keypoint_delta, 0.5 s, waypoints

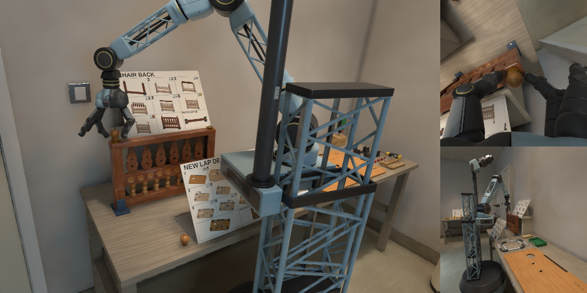R -386 381 1090, 1 100 0, -100 1 -5, 44, tips 0 -34 176, 30 113 166, 0 33 178, -30 114 166. Base. Camera 1469, 2 35 93, 100 -6 0

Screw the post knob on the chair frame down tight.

R499499501470501546531501454t500500500i500510491m500499500r500510492 B500500500
